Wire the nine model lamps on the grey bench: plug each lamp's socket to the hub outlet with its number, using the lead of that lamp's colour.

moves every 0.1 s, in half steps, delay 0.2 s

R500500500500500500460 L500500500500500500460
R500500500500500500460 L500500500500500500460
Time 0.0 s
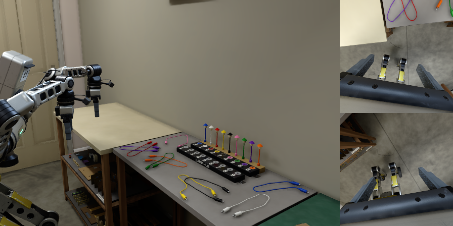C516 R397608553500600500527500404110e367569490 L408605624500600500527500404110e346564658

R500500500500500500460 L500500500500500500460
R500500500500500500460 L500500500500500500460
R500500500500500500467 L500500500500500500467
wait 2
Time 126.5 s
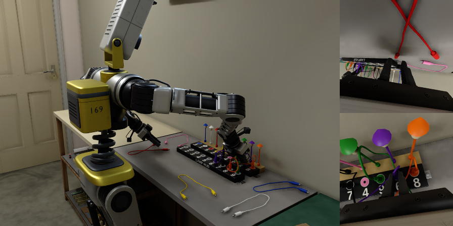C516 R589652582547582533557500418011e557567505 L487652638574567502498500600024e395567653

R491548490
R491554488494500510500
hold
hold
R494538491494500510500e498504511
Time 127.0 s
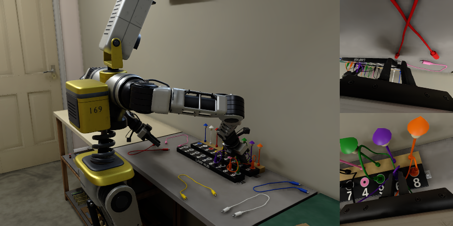C516 R589652582548581533557499418011e557568505 L487652638574567502498500600024e395567653

R497522495496500507500
R498510499497500505500
R500500500499500502500
R500498502
R500498502500500500514
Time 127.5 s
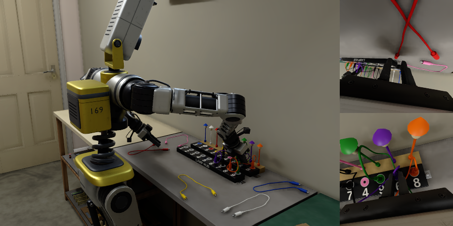C516 R589652582548581533557500418011e557567505 L487652638574567502498500600024e395567653

hold
hold
hold
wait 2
R501502498500500502495
R501504498500500502475
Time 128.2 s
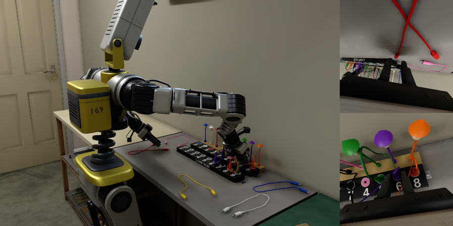C516 R589652582547582533558499418025e557566505 L487652638574567502498500600024e395567653

R501502498
hold
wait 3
R499512496499500502500
R499518496
R501506498500500500500
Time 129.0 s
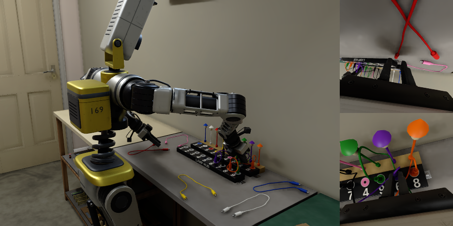C516 R589652582547582533558500418011e557566504 L487652638574567502498500600024e395567653

R502490501500500498500
R505480505500500498500
R508472506501500496500
R508470508505500495500e502482501
R501482506503500497500e502486500
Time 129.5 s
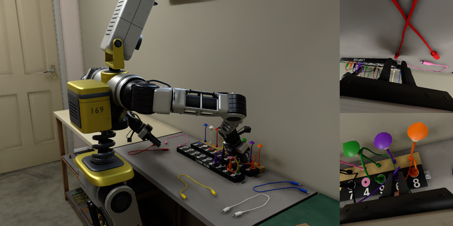C516 R589650582547582533558500418011e558566504 L487652638574567502498500600024e395567653

R501488506
R500492502
hold
R500500500
R497512495499500502500
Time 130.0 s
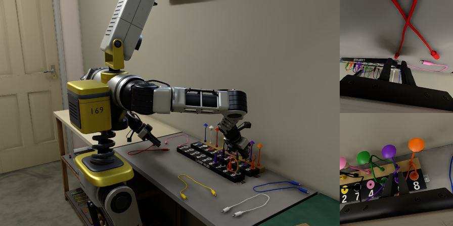C516 R590646584549580535558500418011e558563504 L487652638574567502498500600024e395567653

R491520490495500505500
R494516491497500505500
R497506497499500502500
hold
hold
